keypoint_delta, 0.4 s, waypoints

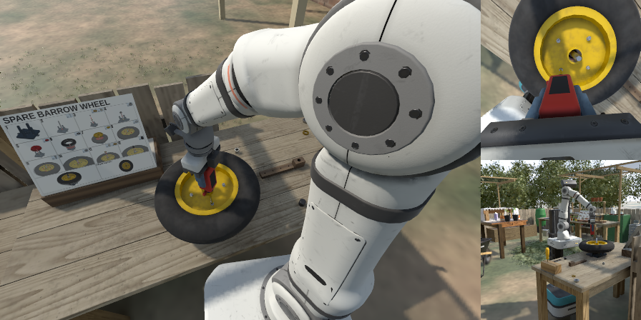R -98 489 362, 0 100 1, 41 0 91, 42. Base. Head -7 49. Camera 757, 0 75 66, 100 0 0

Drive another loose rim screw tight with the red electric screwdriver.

R499506500506499509498499491 B500500501
